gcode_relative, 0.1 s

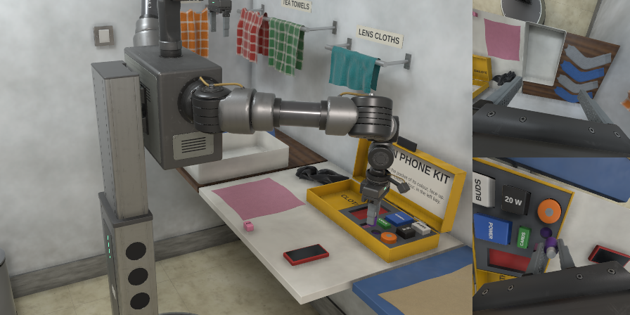R 548 -347 877, 0 0 -100, -86 -51 0, 25. L 398 455 1318, 0 0 -100, 0 100 0, 110. Base. Camera -403 -1389 1648, 39 83 -39, 90 -43 1

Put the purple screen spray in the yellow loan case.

T1 G91 G1 X1.8 Y-1.0 Z-6.5 A0.0 B0.0 C0.0 S21.2
